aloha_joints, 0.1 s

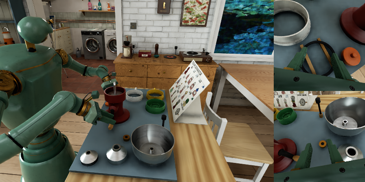R joints 62 60 -46 129 -152 74 17, 558 -208 152, 73 34 -60, 42 -91 0, 36. L joints 25 54 -22 131 -151 75 -10, 489 210 38, 56 -43 -71, -60 -80 0, 59. Torso joints 237. Base. Camera 720 -783 593, -8 89 -45, 100 9 1
[0.431, 0.940, -0.386, 2.291, -2.627, 1.307, -0.179, 0.54, 1.077, 1.056, -0.808, 2.249, -2.655, 1.286, 0.301, 0.33, 0.237, 0.000, 0.000, 0.000]

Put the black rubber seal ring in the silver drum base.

[0.455, 0.948, -0.384, 2.306, -2.620, 1.333, -0.172, 0.55, 1.077, 1.056, -0.808, 2.249, -2.654, 1.286, 0.301, 0.33, 0.237, 0.000, 0.000, 0.000]
